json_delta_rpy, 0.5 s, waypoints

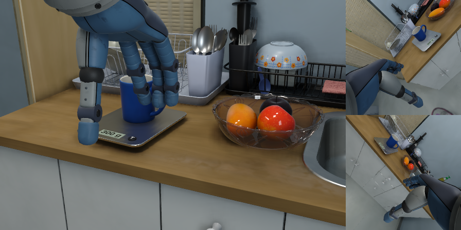R 527 -361 224, 0 0 -100, 100 0 0, 81, tips 13 -10 103, 18 89 104, 3 90 105, -11 90 102. L 641 93 244, 0 0 -100, -100 0 0, 81, tips 13 10 103, 18 -89 104, 3 -89 105, -11 -90 102. Camera 259 -536 340, 85 40 -35, 42 -91 -1

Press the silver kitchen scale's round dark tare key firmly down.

{"right": {"grip": 0.70, "thumb": {"thumb_x": 51.3, "thumb_y": 61.3, "thumb_z": -18.6}, "index": {"index_x": 3.6, "index_y": 25.3, "index_z": -16.2}, "middle": {"middle_x": 0.0, "middle_y": 25.7, "middle_z": -8.5}, "ring": {"ring_x": -2.0, "ring_y": 17.3, "ring_z": -8.6}}, "left": {"position": {"x": 0.4, "y": -0.1, "z": 0.0}}}
